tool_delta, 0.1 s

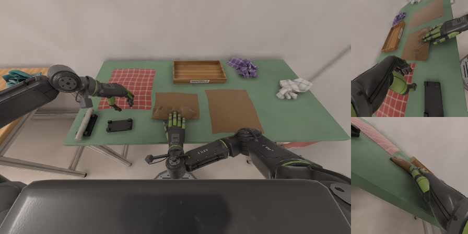R -12 569 253, 1 89 46, 0 -46 89, 29, tips 56 104 74, 27 144 97, 4 153 102, -17 142 101, -40 123 85. L -231 428 324, 0 100 -1, -81 -1 -58, 36, tips 15 -22 125, 21 -72 125, 4 -72 125, -13 -73 121, -27 -75 109. Base. Head 0 58. Camera 1389, 0 85 53, 100 0 0

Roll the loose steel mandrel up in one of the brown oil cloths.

R499500502500500500499t500500500i500500500m500501499r500501498l501501500 L500500500500500500501t500500501i500500500r500500500 B500500500 E500500
